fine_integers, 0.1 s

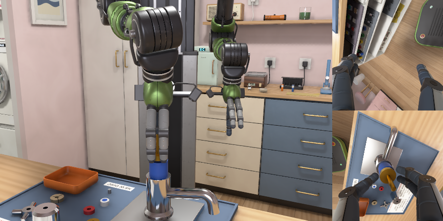R 662 5 151, 21 1 -98, 98 2 21, 39, tips 0 -29 146, 12 27 147, -12 28 147. L 254 220 84, 44 0 -90, -90 0 -44, 126, tips 0 75 145, 12 -74 147, -12 -74 147. Base. Camera 1268 41 375, -97 -3 -22, -3 100 0
66233,468,15100,20895,21360,2246,3863,0,-2852,14564,1152,2685,14652,-1151,2757,14662,25352,22031,8429,-19701,19691,-4580,12610,0,7517,14543,1151,-7408,14653,-1152,-7408,14653,0,0,0

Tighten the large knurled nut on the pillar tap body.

66216,373,15104,12943,27594,2784,3884,0,-2792,14561,1152,2695,14646,-1151,2776,14660,25374,22029,8422,-19711,19703,-4562,12610,0,7519,14542,1151,-7410,14652,-1151,-7410,14652,-1,0,0
